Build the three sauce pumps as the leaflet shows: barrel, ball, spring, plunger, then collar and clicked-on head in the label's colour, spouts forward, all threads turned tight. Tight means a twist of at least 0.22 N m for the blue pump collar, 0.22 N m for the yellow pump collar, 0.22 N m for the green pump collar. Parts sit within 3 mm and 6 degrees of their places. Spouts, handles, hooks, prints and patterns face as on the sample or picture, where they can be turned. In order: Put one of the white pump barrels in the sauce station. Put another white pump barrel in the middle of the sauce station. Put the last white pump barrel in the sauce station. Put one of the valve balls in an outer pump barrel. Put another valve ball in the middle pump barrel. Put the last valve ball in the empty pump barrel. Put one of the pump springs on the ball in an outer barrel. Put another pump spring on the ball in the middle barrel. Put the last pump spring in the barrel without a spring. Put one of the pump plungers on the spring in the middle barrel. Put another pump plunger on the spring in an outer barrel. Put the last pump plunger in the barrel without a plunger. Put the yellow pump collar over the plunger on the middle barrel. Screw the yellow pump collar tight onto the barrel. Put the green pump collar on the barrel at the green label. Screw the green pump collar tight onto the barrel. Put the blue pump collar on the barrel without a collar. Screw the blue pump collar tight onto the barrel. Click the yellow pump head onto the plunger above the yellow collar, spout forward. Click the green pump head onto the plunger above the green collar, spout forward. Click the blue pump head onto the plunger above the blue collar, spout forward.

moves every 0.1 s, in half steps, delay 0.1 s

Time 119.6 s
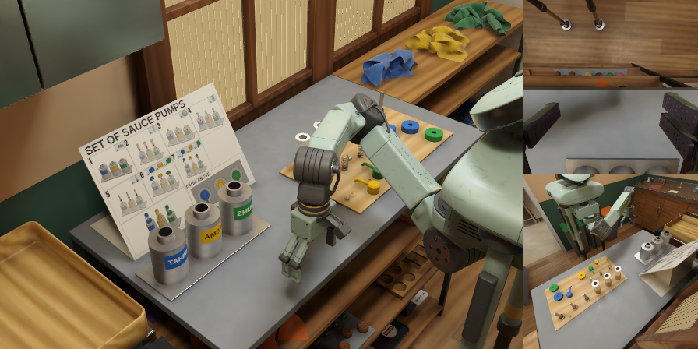C537 R520727475500600500433500426120e552690555

hold
R500494500
R500480500e500482500
R500464500e500464500
R500456500e500454500
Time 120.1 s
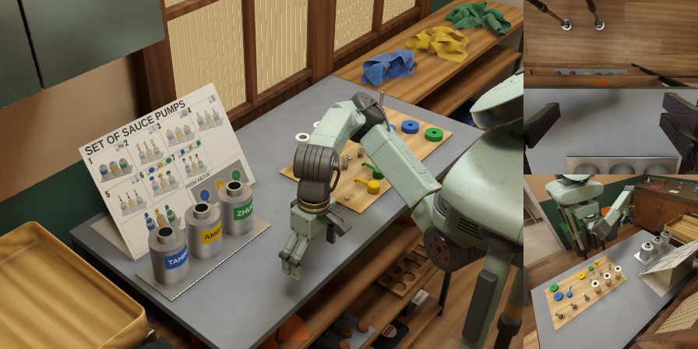C537 R520723475500600500433500426120e552686555

R500460500e500458500
R500472500e500468502
R500488500
hold
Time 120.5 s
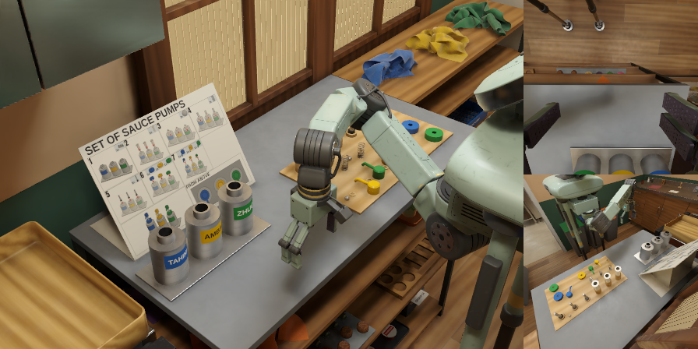C537 R520717475500600500433500426120e552680555

hold
hold
hold
R502498524500508500460
R502498554502520498460
